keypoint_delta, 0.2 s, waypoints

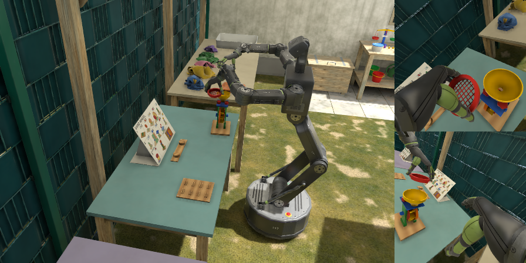R 251 918 2456, -23 91 -36, -87 -35 -35, 96, tips 15 -18 120, 21 111 121, 4 112 122, -12 112 118, -28 109 98. L 144 955 2121, 9 99 12, 85 -1 -52, 96, tips 14 14 122, 21 -102 125, 4 -101 125, -13 -98 122, -28 -98 105. Base. Camera 1282, 1 52 86, 100 -2 0

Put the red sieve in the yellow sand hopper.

R500499503499501500499501501t500499500i500501499m500501500r500500500l500500500 L563497590485502495488504457t499478505i499510503m500507501r500503501l500500500 B500500500
